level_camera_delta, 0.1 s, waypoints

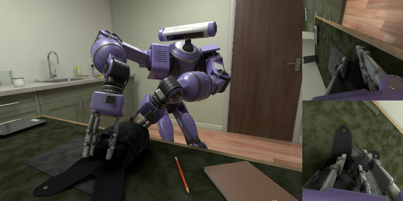R -155 242 442, -17 88 -44, -98 -18 3, 43. L -95 272 668, -67 71 21, 74 65 16, 35. Camera 329, -1 22 98, 100 3 0

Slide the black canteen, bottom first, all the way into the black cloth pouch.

R504500507502500499486 L501500499499499501500
